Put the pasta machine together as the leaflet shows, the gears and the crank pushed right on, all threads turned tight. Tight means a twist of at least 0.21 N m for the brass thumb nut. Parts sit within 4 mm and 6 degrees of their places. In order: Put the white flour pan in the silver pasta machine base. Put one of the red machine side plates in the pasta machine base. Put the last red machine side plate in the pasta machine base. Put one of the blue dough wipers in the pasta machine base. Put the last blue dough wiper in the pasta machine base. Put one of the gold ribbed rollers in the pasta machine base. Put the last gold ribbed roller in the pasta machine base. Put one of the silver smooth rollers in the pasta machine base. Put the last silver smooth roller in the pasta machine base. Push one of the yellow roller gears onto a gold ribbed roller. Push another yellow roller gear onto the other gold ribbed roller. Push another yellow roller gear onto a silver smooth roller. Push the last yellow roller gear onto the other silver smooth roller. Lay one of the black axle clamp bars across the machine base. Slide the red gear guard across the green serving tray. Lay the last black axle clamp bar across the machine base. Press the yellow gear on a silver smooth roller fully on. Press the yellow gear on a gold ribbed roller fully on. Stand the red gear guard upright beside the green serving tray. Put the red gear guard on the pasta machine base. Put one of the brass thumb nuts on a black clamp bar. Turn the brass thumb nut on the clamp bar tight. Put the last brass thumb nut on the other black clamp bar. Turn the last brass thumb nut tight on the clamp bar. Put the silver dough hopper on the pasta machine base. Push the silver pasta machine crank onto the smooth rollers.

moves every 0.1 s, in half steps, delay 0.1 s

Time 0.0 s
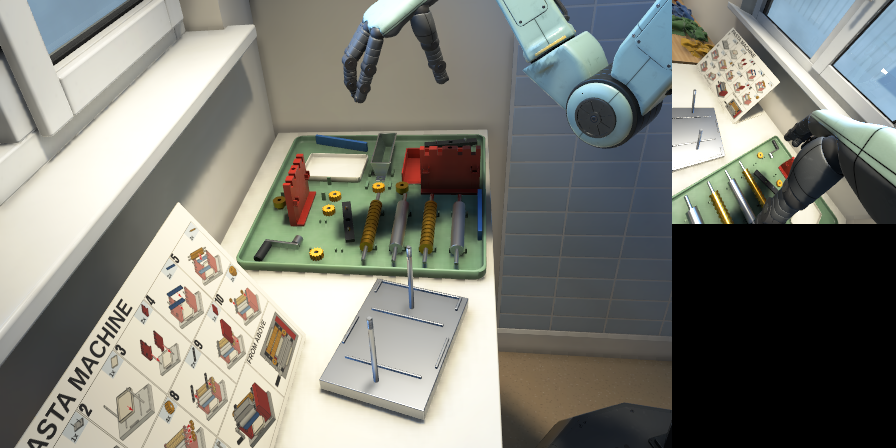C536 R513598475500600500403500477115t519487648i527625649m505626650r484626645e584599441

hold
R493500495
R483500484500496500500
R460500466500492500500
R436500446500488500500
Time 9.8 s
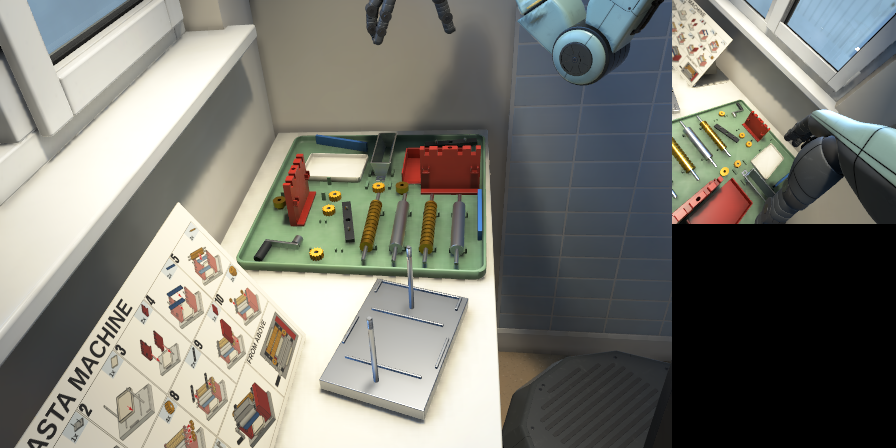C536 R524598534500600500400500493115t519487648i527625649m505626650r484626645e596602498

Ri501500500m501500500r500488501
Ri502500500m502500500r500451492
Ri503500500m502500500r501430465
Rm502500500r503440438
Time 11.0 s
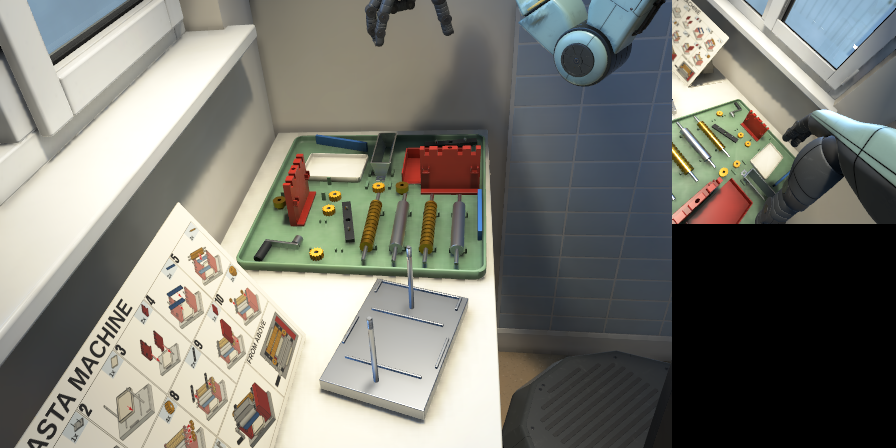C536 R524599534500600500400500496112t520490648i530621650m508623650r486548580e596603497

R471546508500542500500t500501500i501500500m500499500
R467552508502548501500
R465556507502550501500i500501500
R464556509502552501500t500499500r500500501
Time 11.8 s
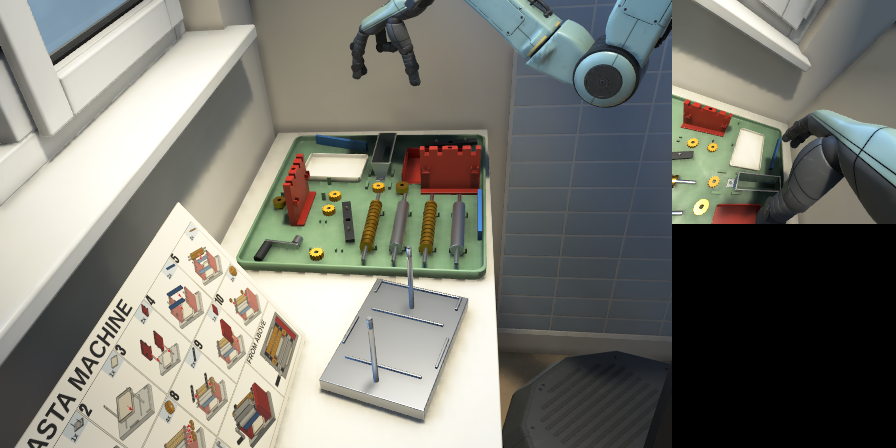C536 R509621538500600500421500562109t520492649i531620650m508620650r486548580e599606484

R464556509501552503500
R464556509502552501500
R462556508502552501500
R461556510502550501500
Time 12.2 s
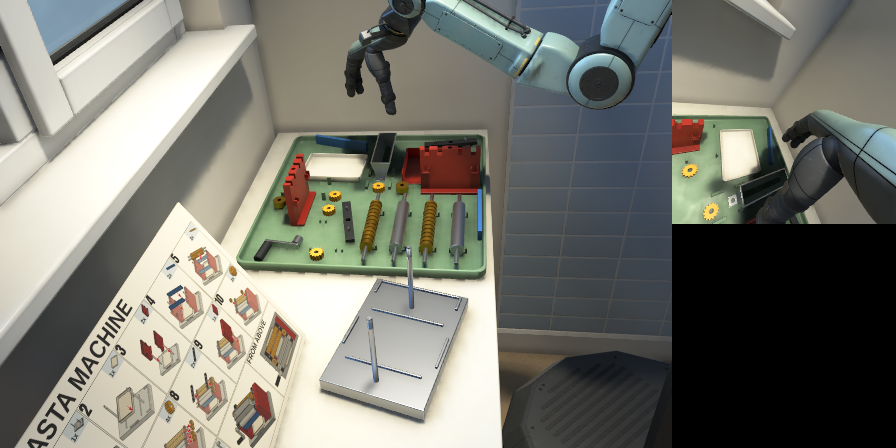C536 R501634540500600500451500587109t520492649i531620650m508620650r486548580e594605483

R463556511502550501500
R464554509502550501500
R467550508502546501500
R469546507502542501500
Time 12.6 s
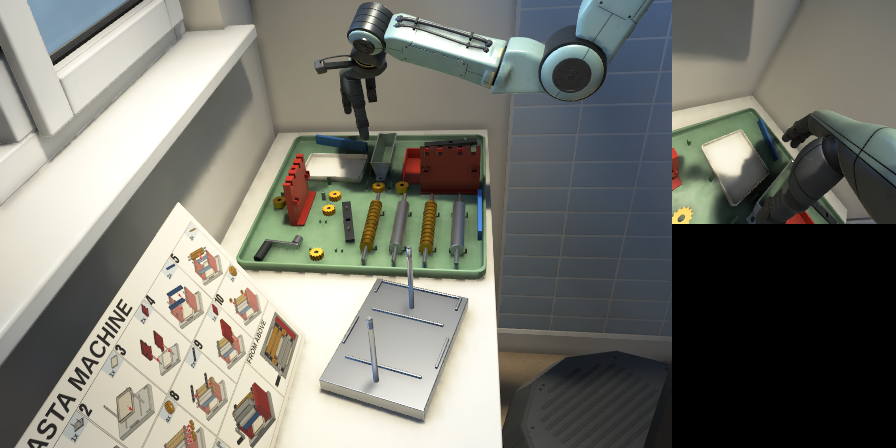C536 R493646542500600501488499599109t520492649i531620650m508620650r486548580e582600484

R474544506500538500500
R478544506500532500500
R482542506502524501500
R490532503501514503500
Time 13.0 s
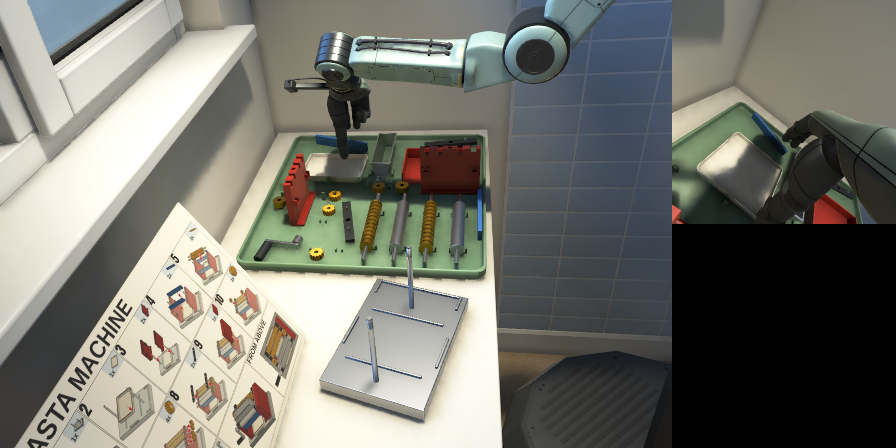C536 R486658544501600501520498598109t520492649i531620650m508620650r486548580e565590487

R498518499
R502508501
hold
R500500500
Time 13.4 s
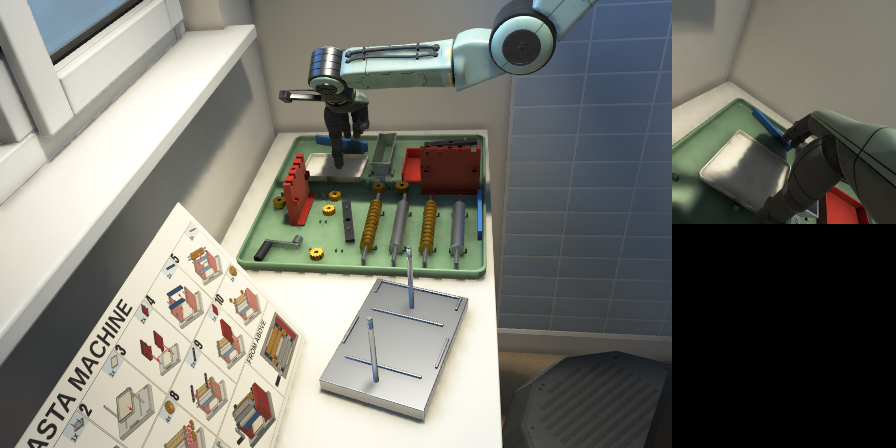C536 R486662544500600502524498597109t520492649i531620650m508620650r486548580e564589488

hold
hold
R500500500
hold
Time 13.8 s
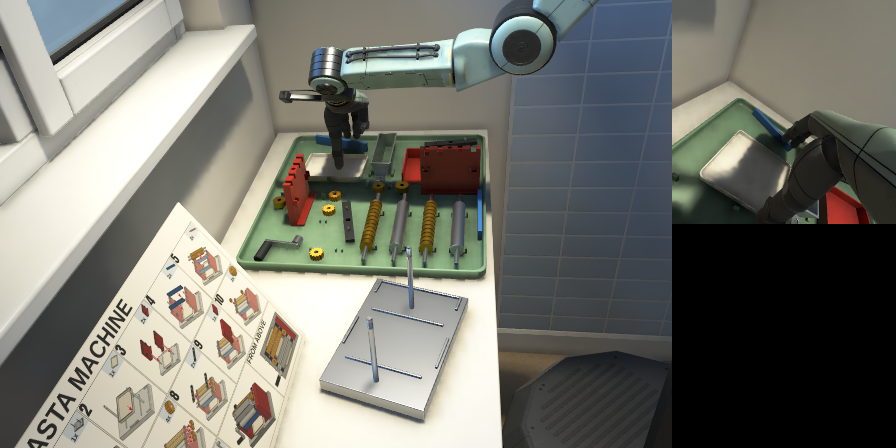C536 R486662544500600502524498597109t520492649i531620650m508620650r486548580e564589488

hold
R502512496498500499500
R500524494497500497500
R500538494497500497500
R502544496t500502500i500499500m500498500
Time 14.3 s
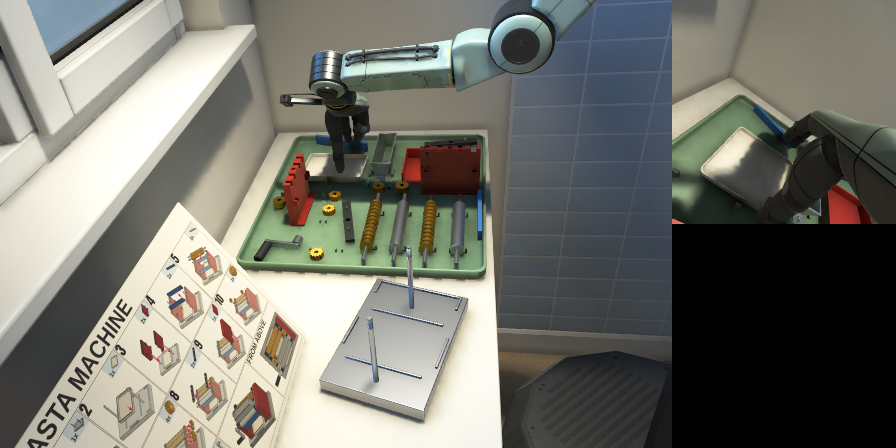C536 R486664544501600500524499597109t520492649i531620650m508620650r486548580e563588488

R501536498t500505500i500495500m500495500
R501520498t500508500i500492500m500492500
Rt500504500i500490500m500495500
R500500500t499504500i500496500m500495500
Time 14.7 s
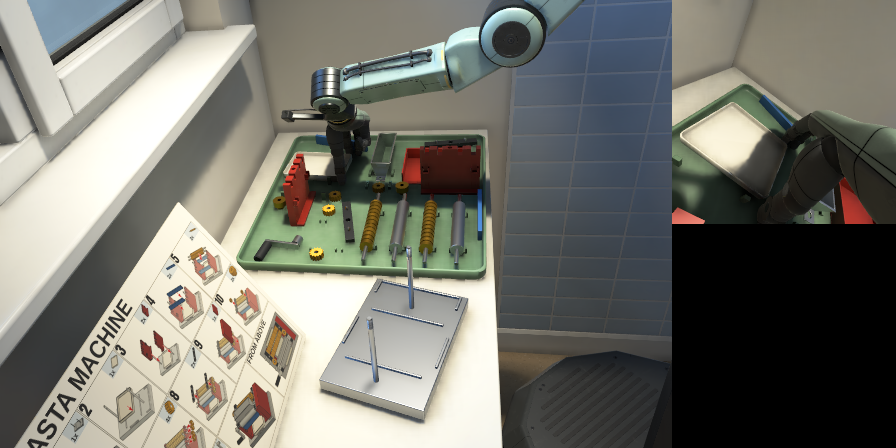C536 R486672543501600500524500597099t520497649i530615650m508616650r486548580e560586489

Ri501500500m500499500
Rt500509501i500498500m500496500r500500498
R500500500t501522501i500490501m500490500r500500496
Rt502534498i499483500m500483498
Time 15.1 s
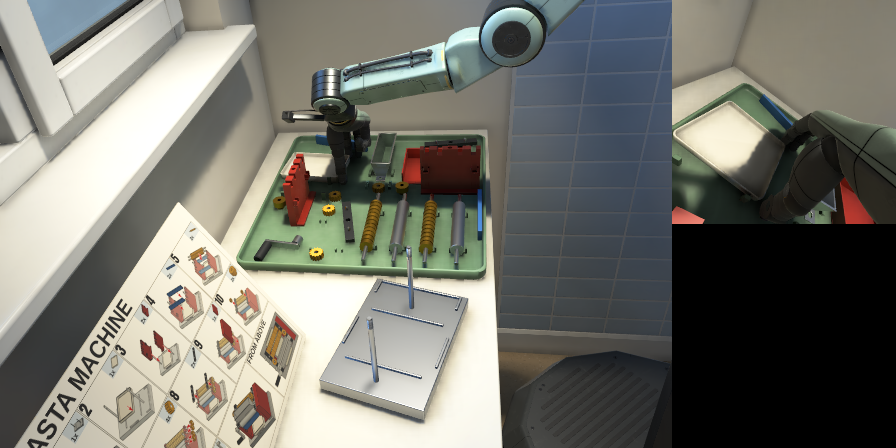C536 R486672543501600500524500597090t519502649i531611650m508611650r486548580e560586489

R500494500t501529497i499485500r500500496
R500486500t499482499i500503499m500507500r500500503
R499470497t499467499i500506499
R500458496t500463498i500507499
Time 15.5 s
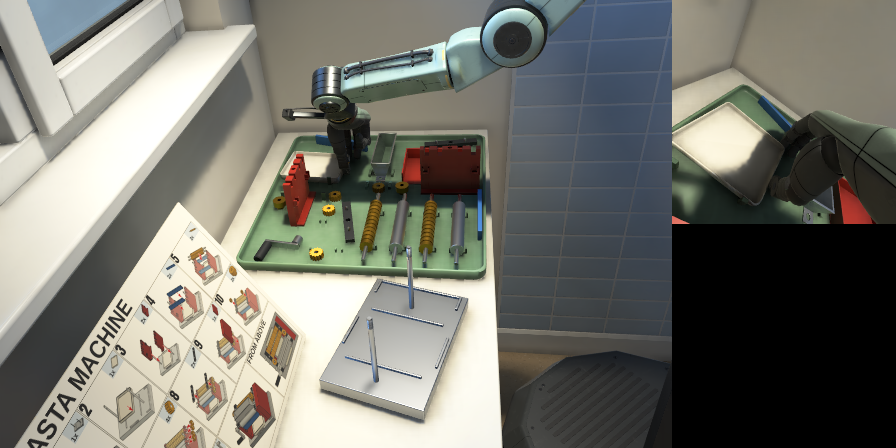C536 R486671544501600500524500597053t519529648i530604650m508598648r486548576e561586489

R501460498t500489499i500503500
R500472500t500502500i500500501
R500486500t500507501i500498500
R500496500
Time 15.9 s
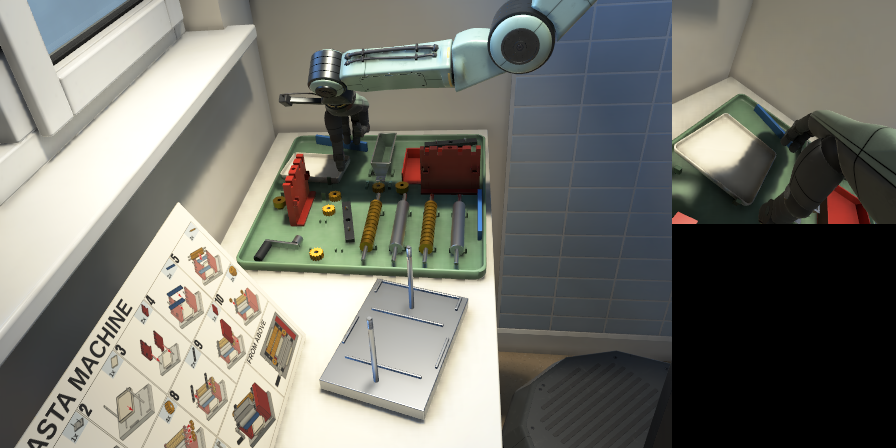C536 R486663543501600500524500597092t519499648i530610650m508609649r486548580e563589488

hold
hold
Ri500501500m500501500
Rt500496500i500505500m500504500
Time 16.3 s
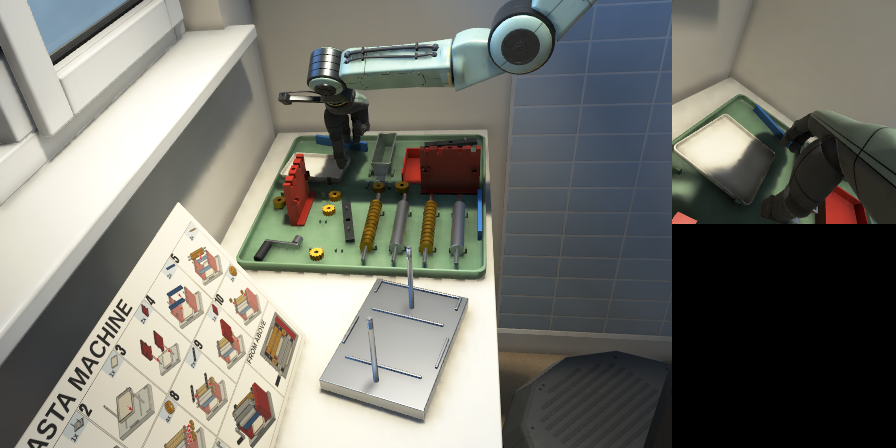C536 R486662543501600500524500597087t519503648i530608650m508609649r486548580e563589488

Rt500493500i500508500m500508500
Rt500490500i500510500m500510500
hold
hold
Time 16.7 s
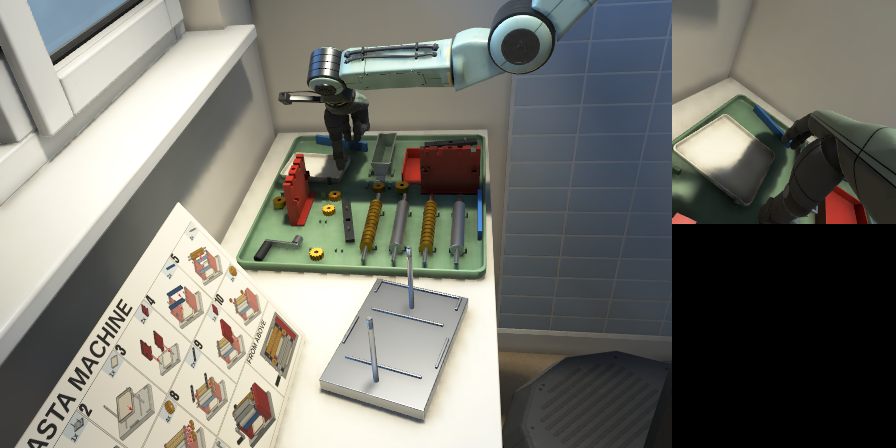C536 R486662543501600500524500597105t519494648i531618650m508618650r486548580e563589488

hold
hold
R507492494
R513480488
R518460482499502502500
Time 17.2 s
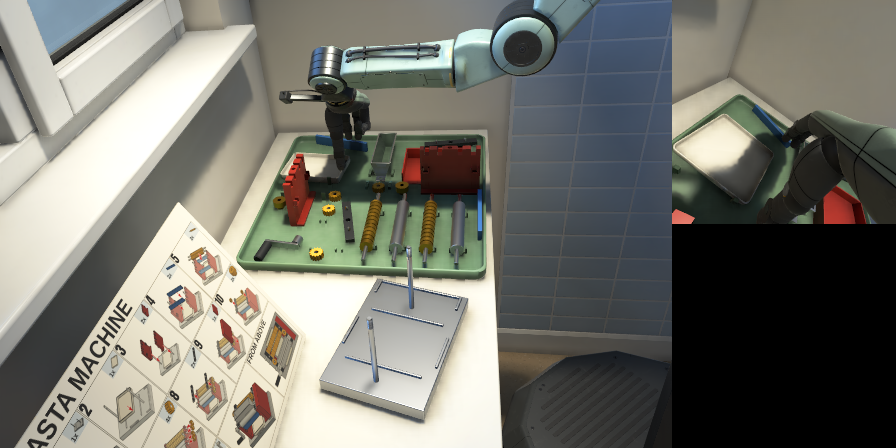C536 R487661542501600500524500597108t519492648i531620650m508620649r486548580e564589487

R515442480499504502500
R493430491500506500500
R465426505501506498500
R444432520500506500500
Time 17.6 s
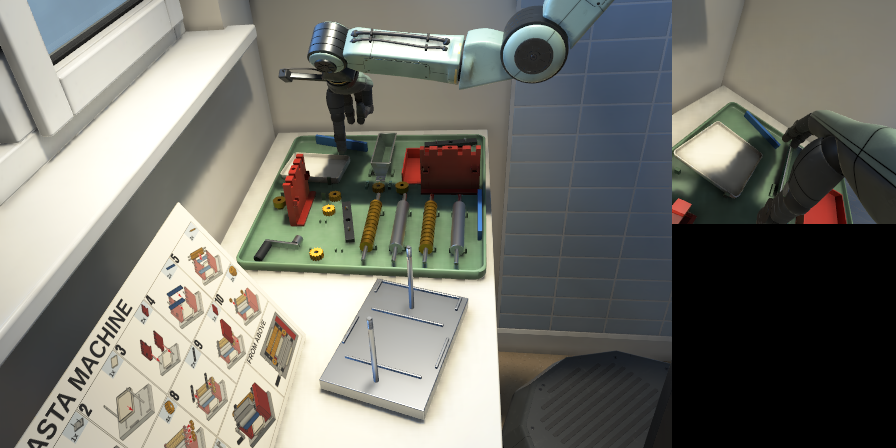C536 R487648539500600500527500596108t519492648i530620650m508620649r486548580e567592485

R439448527500504500500
R453468524
R471482514500502500500
R487490505
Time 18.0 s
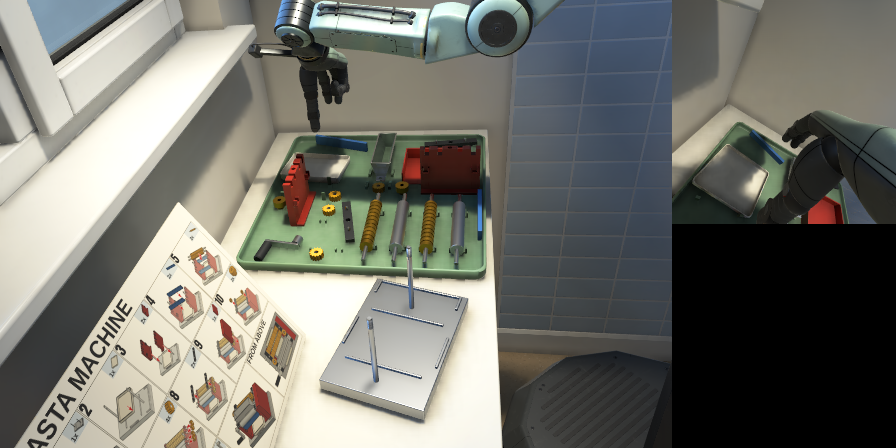C536 R476638544500600500529500596108t519492648i530620650m508620649r486548580e555581489

hold
hold
hold
R500504500
R500516500e503518499
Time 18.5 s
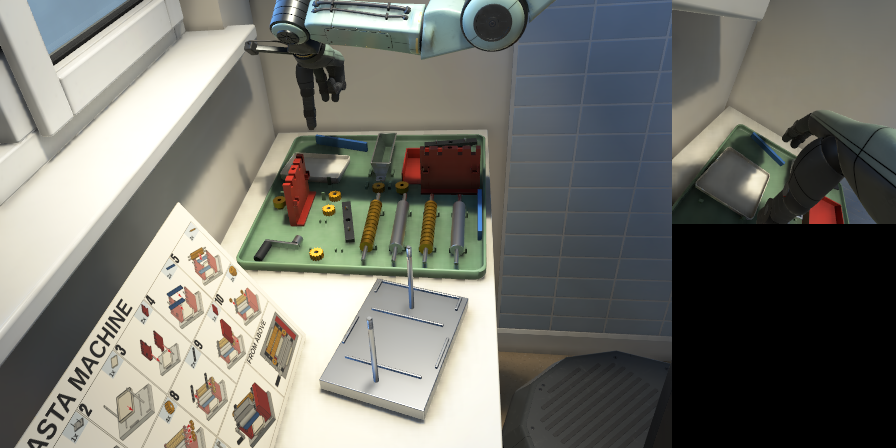C536 R475637545500600500530500595108t519492648i530620650m508620649r486548580e553579490

R500532500e502536501
R500546500e502546501
R499552502e500544500
R500552500e500544500
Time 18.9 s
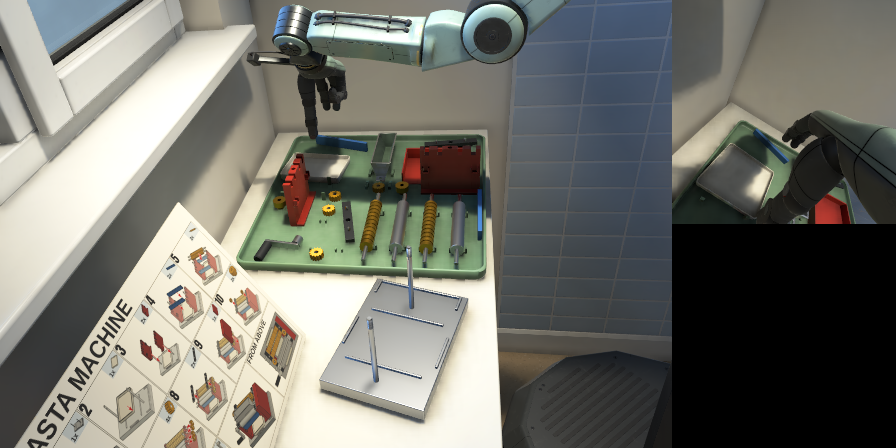C536 R475644545500600500530500595108t519492648i530620650m508620649r486548580e553585490

R500544500e503544499
R500540500e503544499
R502534501e503544499
R500520500e503532499
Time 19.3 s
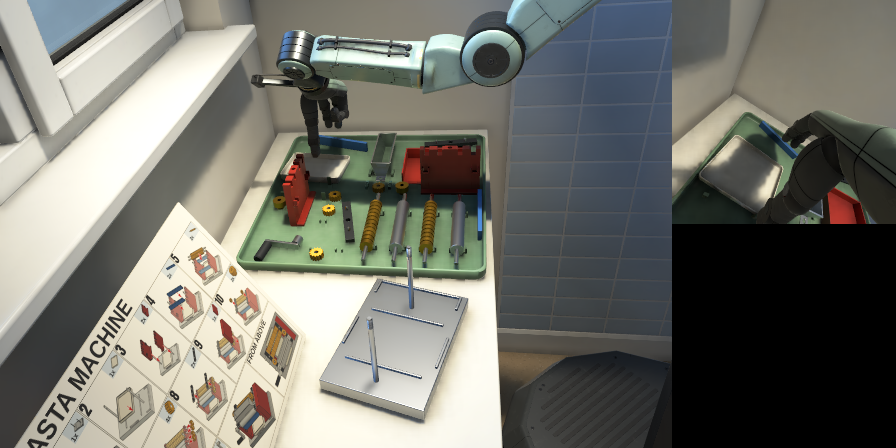C536 R475655545500600500530500595108t519492648i530620650m508620649r486548580e553595490

hold
hold
hold
hold
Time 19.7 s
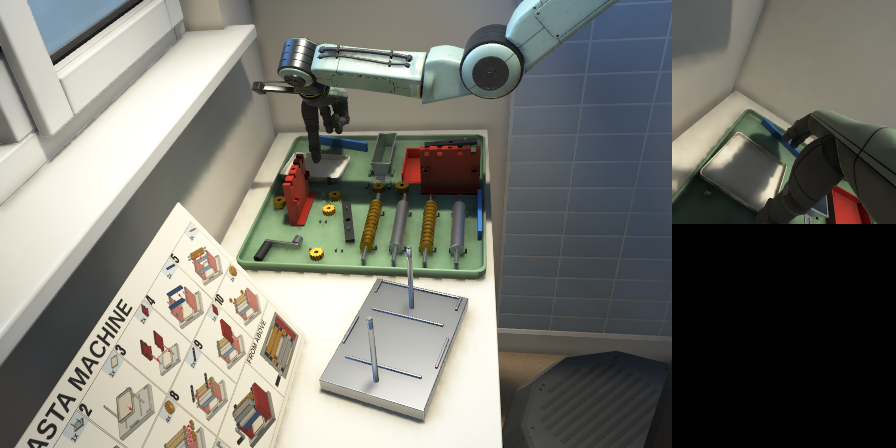C536 R475657545500600500530500595108t519492648i530620650m508620649r486548580e553599490

hold
R500506500
R502510501
R502514501
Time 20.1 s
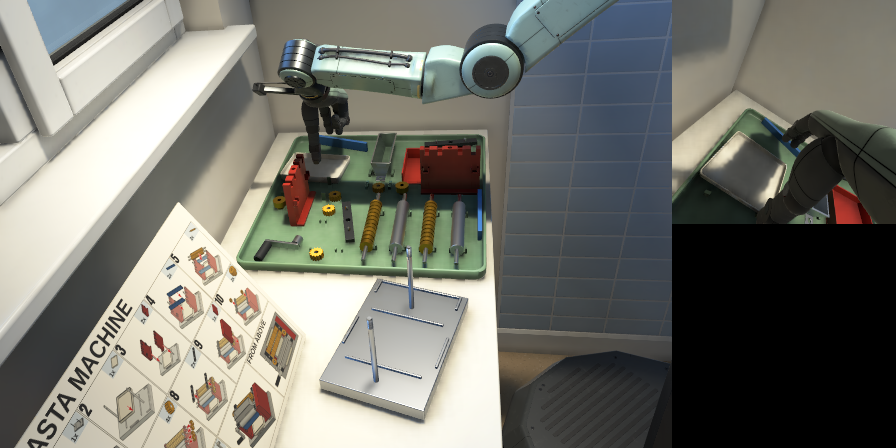C536 R475658545500600500530500595108t519492648i530620650m508620649r486548580e553599490

R500518500
R500516500
R500512500
hold
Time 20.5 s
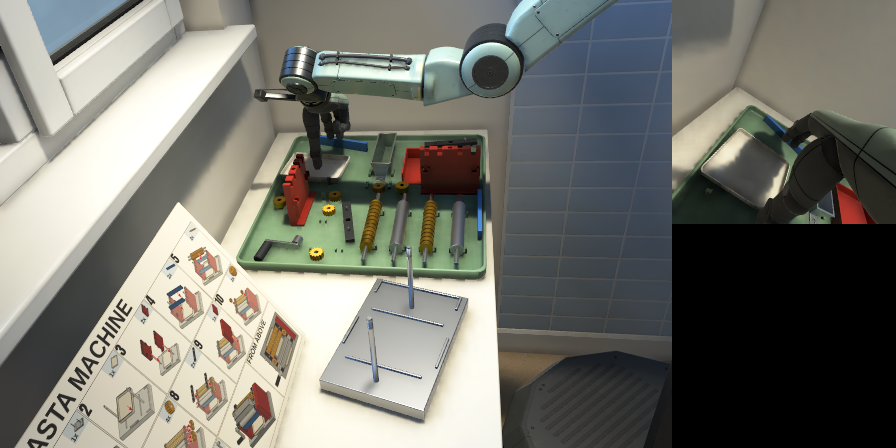C536 R475661545500600500530500595108t519492648i530620650m508620649r486548580e552599490

hold
R500500500
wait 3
R500512500
R500526500
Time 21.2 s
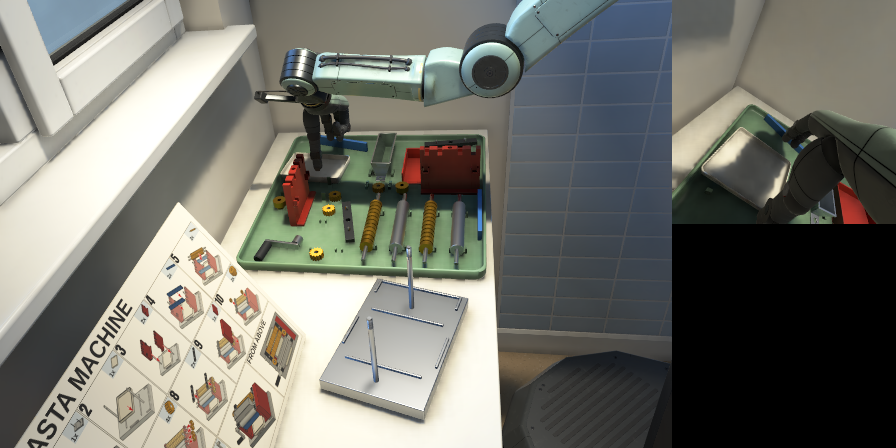C536 R475662545500600500530500595108t519492648i530620650m508620649r486548580e552599490

R500538500
R500544500t500503500i500497500m500497500
R500534500t500506500i500494500m500494500
R500518500500500500500t500506500i500494500
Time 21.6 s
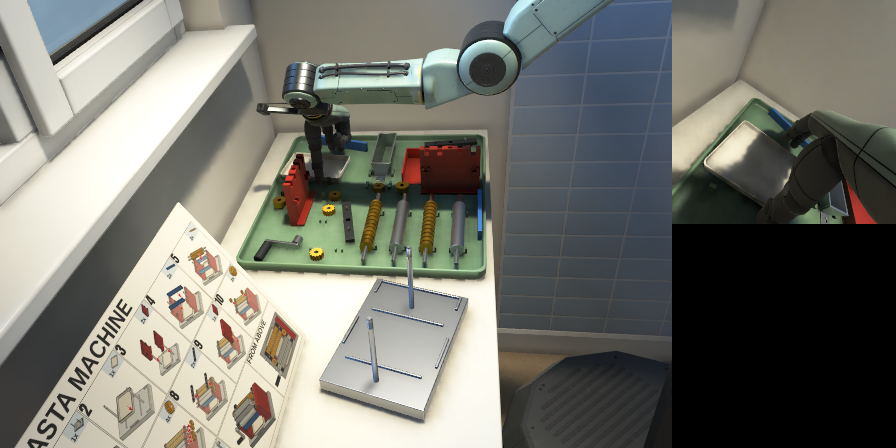C536 R475670545500600500530500595107t519493648i530619650m508619649r486548580e551598490

R500506500t500506500i500494500m500494500
R500502500t500501500i500499500m500494500
Rt500508501i500496501m500497501
Rt501523501i500489501m500491500r500501497
Rt502537499i499482501m500484499r500500496
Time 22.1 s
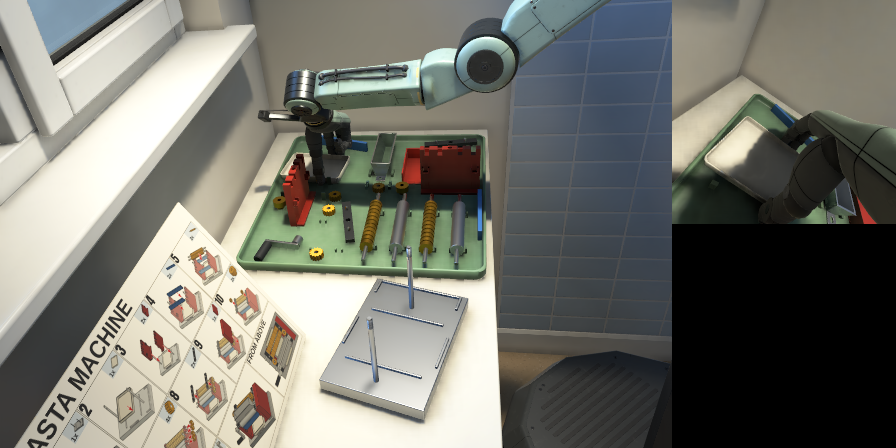C536 R475672545500600500530500595097t519497648i530614650m508613650r486548580e550597491

Rt502540498i499480501m500481499
R500496500t502540498i499479501m500481499r500500497
R500488500r500500497
R500470500r500500497
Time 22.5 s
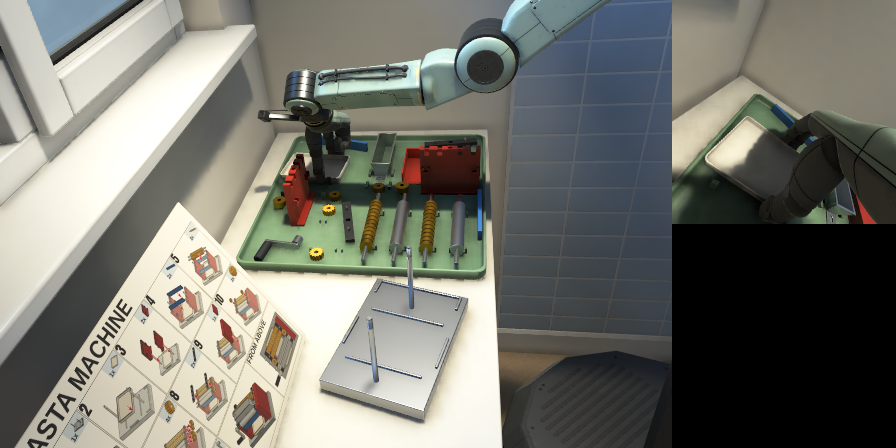C536 R475672545500600500530500595094t519500649i531613650m508613650r486548575e550597491

R500456500r500501497
R500458500r500501497
R502470501
R502486501r500501497
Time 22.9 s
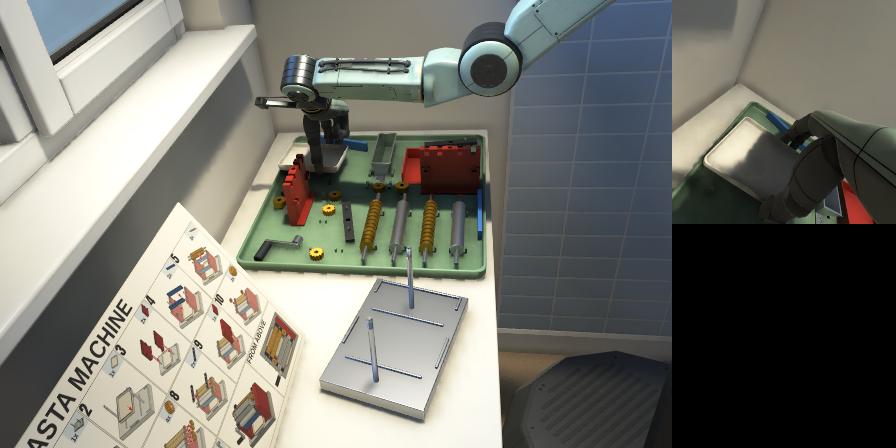C536 R475663545500600500530500595094t519500649i531612650m508613650r486549571e552599490

hold
hold
R500482500t503540497r500501498
R499464497
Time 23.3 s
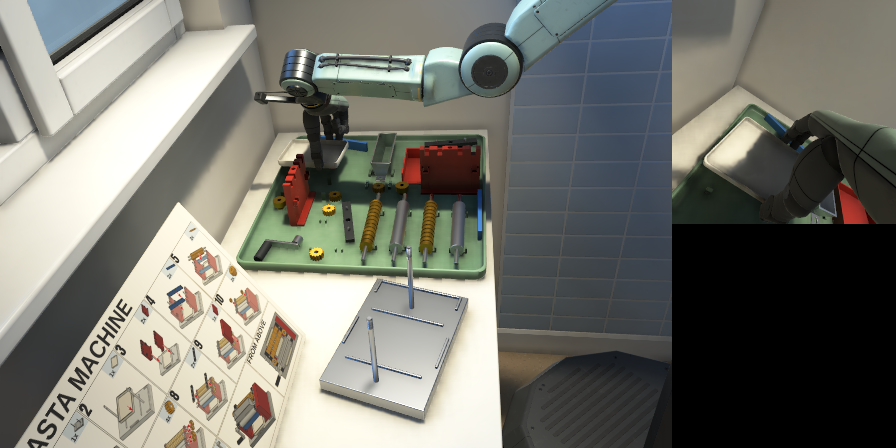C536 R475662545500600500530500595094t519500649i531612650m508613650r486550569e552599490

R500440489500494500500
R505426478500486500500
R507432462500474500500
R509448447501466498500t502538498r500501500
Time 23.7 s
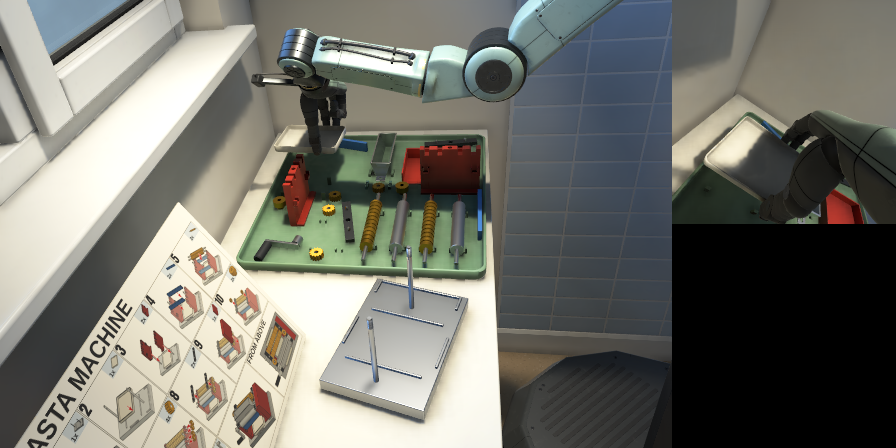C536 R475650542500600500525500597093t520500649i531613650m508613650r486551567e554601489

R510464433499458497500
R512476423498450499500
R513484417498446499500
R513488415500446500500
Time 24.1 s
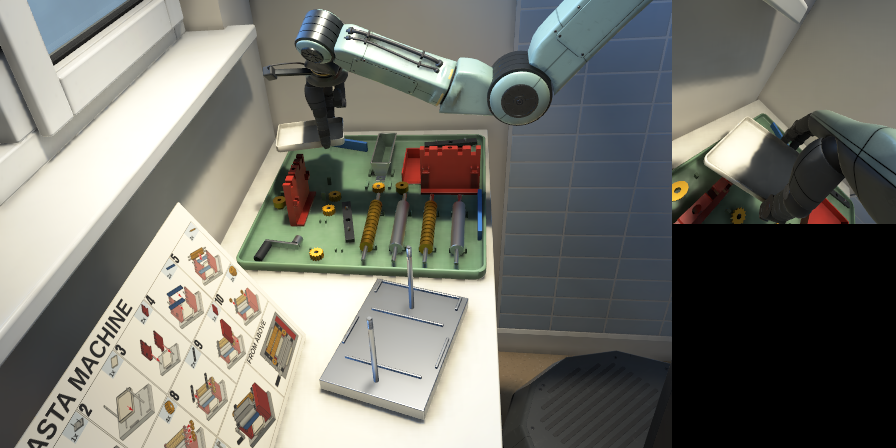C536 R477641528500600500493500600094t520500649i531613650m508613650r486552567e564610482

R513490417500446500500
R513492417498446499500
R513492417496446500500
R513492417496446500500
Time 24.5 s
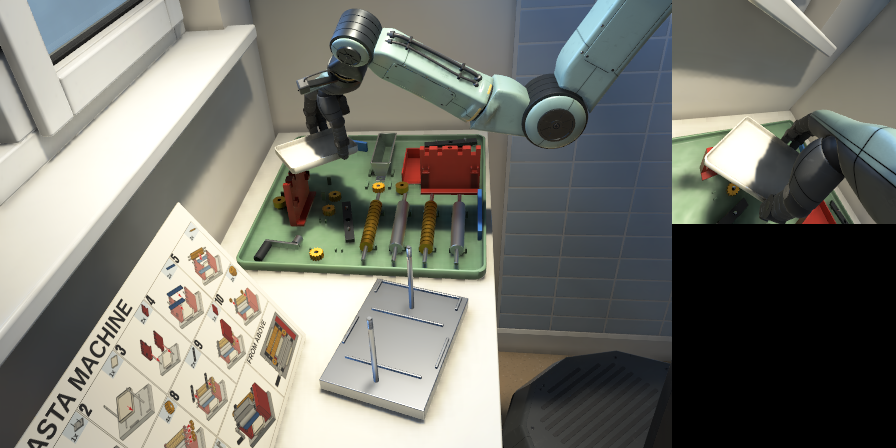C536 R480638509501600501453500588094t520500649i531613650m508613650r486552567e575618475

R514490419498446499500
R514490417498446499500
R511492416497446501500
R510492418498446499500
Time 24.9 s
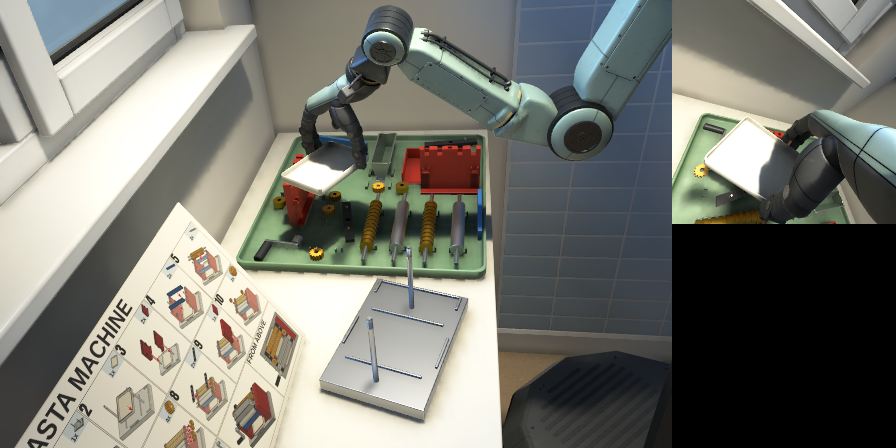C536 R483636491501600500421500561094t520500649i531613650m508613650r486552567e584622472

R513492417498446499500
R513492417496446498500
R513490417496446498500
R513490417496446500500
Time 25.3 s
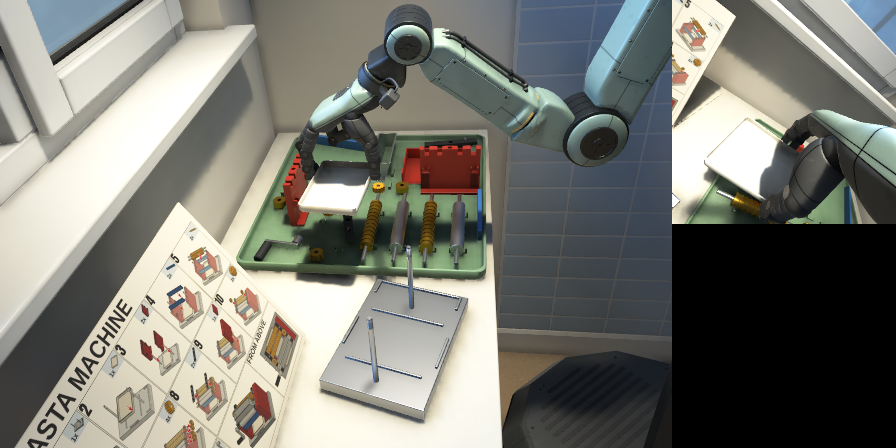C536 R486634472501600501403501524094t520500649i531613650m508613650r486552567e588624469

R513492417496448500500
R511492416498446499500
R510492418498446499500
R511492416496446498500
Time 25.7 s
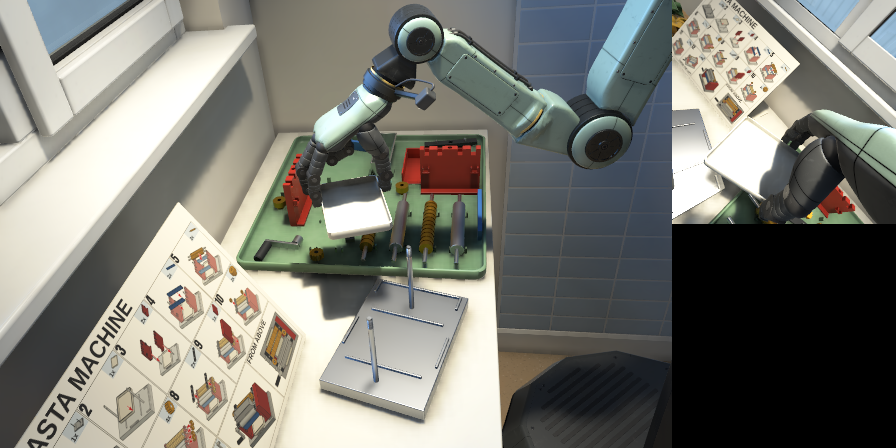C536 R489632454501600501402501482094t520500649i531613650m508613650r486552567e588624467

R511494416496446498500
R512498418496446498500
R512502418496446498500
R511502416498446499500
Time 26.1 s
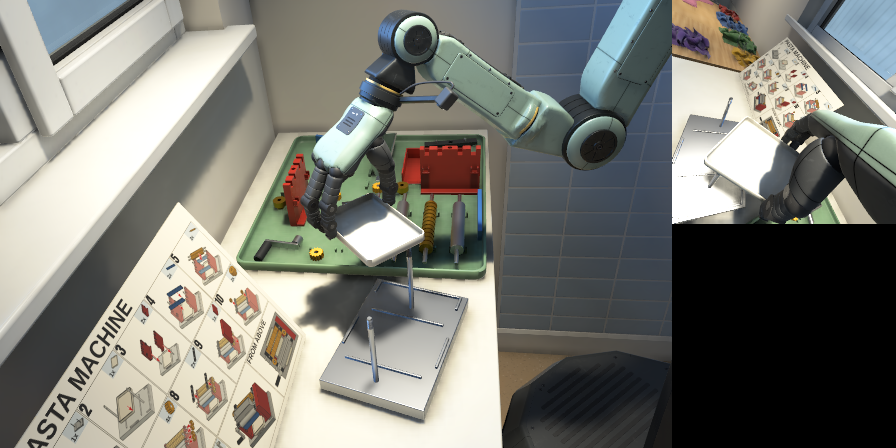C536 R492631435501600500417501444093t520500649i531613650m508613650r486552567e584622465

R512506418499450497500
R510510422497452497500
R508516438496460498500
R504522458498472499500
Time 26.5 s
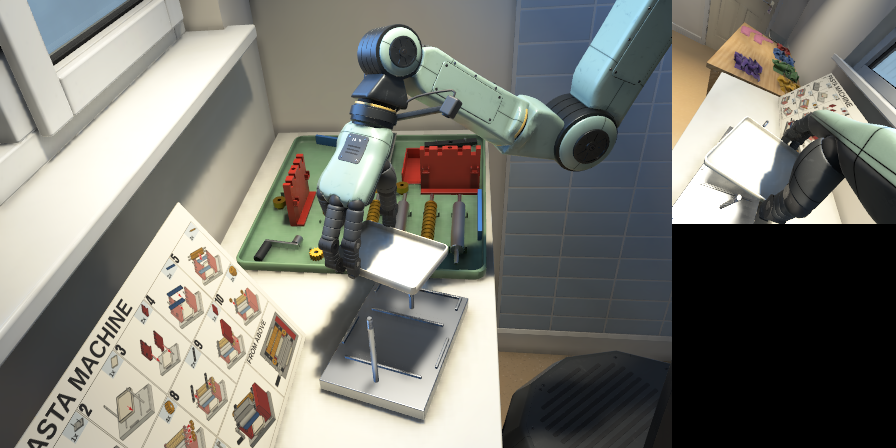C536 R495632417502600501446501416093t520500649i531613650m508613650r486552567e578619460

R503522477498486499500t503538498
R501514492498496499500
R501508498
hold
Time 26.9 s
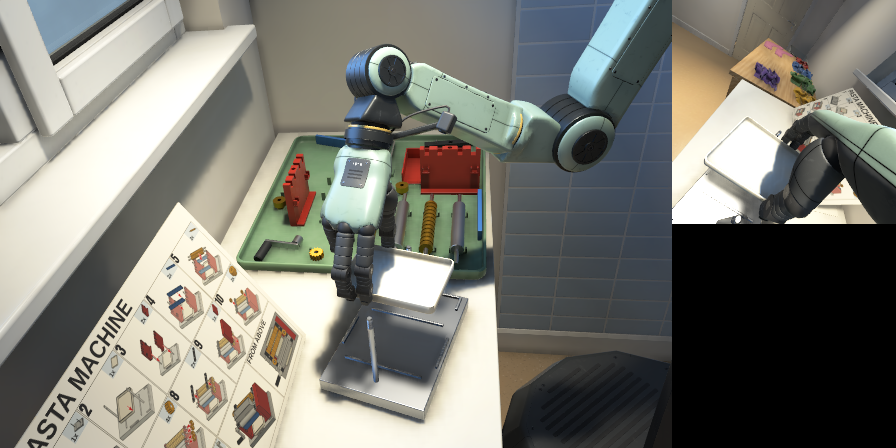C536 R496637411502600500458501409094t520500649i531613650m508613650r486552567e577619458

R499502502
hold
hold
hold
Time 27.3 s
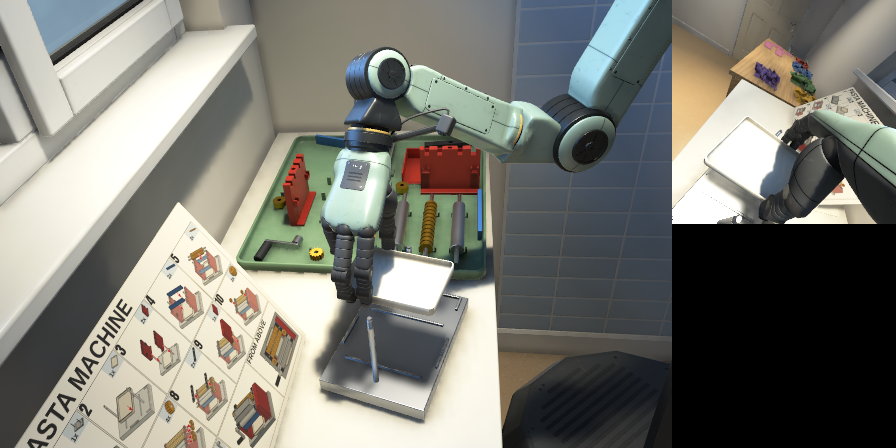C536 R496637411502600500458501409094t520500649i531613650m508613650r486552567e577619459

hold
R500508500
R500522500
R497540501
R497556501499498502500
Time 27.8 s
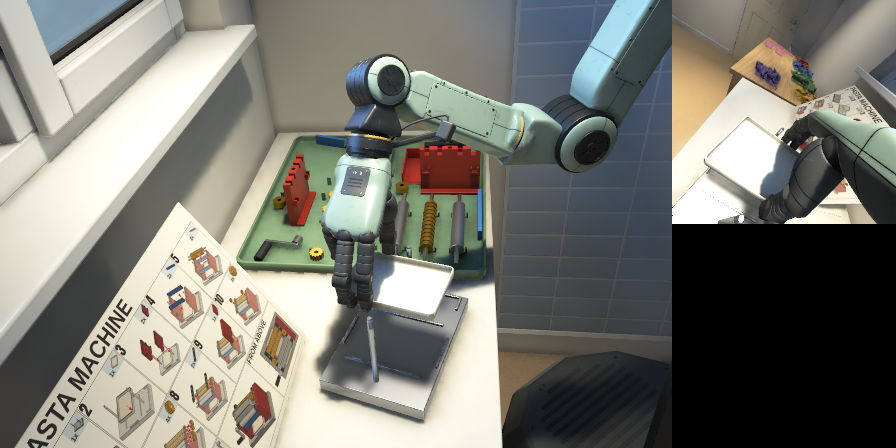C536 R495641411502600500458501409094t520500649i531613650m508613650r486552567e578619459

R497568503
R495572502
R495570502
R496562500501500503500
